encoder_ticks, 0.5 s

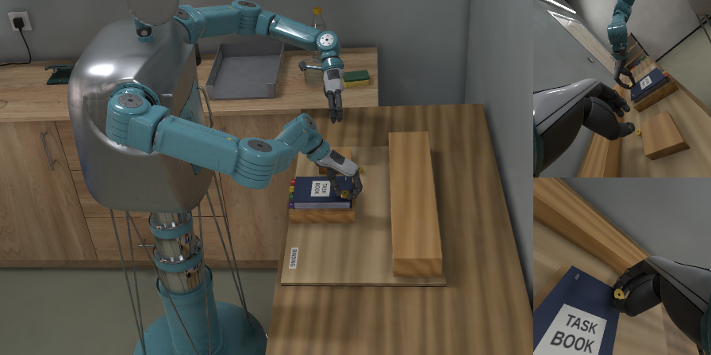R joints 77 15 -101 90 36 -79 101, 507 -40 932, -1 1 -100, 97 -22 -1, 14, tips 15 32 124, 25 60 125, 7 61 125. L joints 61 59 -72 85 132 -54 -79, 475 235 1002, 7 -33 -94, -19 92 -34, 21, tips 15 -29 124, 24 -65 126, 6 -65 125. Torso joints 400. Base. Camera 599 -1634 2138, -15 80 -58, 99 11 -10
2920,2215,898,3075,2452,1146,3197,14,15,32,124,25,60,125,7,61,125,2747,2723,1228,3012,3549,1439,1147,21,15,-29,124,24,-65,126,6,-65,125,400,0,0,2048

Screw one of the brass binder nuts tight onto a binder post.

2849,1959,1051,2644,2532,828,3585,0,17,46,119,23,54,123,6,53,122,2746,2722,1228,3010,3550,1439,1145,21,15,-28,124,23,-65,126,6,-64,125,401,0,0,2048
